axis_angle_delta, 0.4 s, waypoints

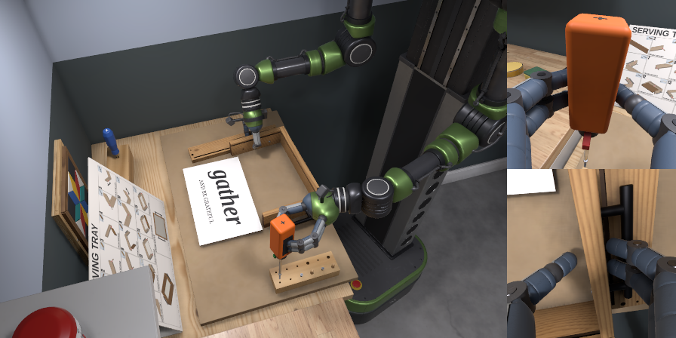R 383 -276 913, -3 -8 -100, -27 -96 9, 28, tips 0 -23 145, 12 22 147, -12 22 147. L 583 182 1114, 99 12 -10, 12 -99 -6, 35, tips 0 28 145, 12 -25 145, -12 -25 145. Base. Camera 893 571 1951, -33 -55 -77, -84 54 -3

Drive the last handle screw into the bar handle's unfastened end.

right position: 1.8 -0.7 0.2; rotation: -0.13 -0.08 0.99 3.0; gripper: 2.8; thumb: 0.0 0.0 0.0; index: 0.0 0.0 0.0; middle: 0.0 0.0 0.0
left position: 0.0 0.0 0.0; gripper: 2.0; thumb: 0.0 -3.8 -1.8; index: 0.0 2.7 -1.0; middle: 0.0 2.9 -1.2
base: 0.0 0.0 0.0
